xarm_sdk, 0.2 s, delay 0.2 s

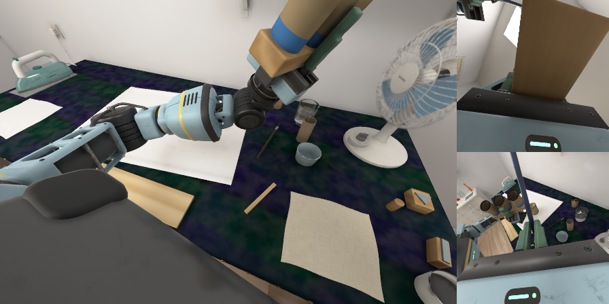R 566 -149 1233, 21 89 -40, 93 -31 -19, 8. L 501 66 1207, -1 -46 89, 28 85 44, 50. Base. Head 30 49. Camera 203 39 1241, 57 33 -75, 50 -87 0
right.set_servo_cartesian([565.6, -148.8, 1232.8, -154.5, -63.8, 48.5])
right.set_gripper_position(64)
left.set_servo_cartesian([500.9, 66.2, 1206.6, 26.3, 6.6, -14.6])
left.set_gripper_position(383)
base.move(0.0, 0.0, 0.0)
head.move(30.1, 48.6)

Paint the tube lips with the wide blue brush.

right.set_servo_cartesian([568.6, -134.4, 1203.5, -152.6, -51.9, 33.5])
right.set_gripper_position(0)
left.set_servo_cartesian([496.1, 74.2, 1201.1, 34.0, -4.0, -7.3])
left.set_gripper_position(307)
base.move(0.0, 0.1, 0.0)
head.move(30.0, 48.4)
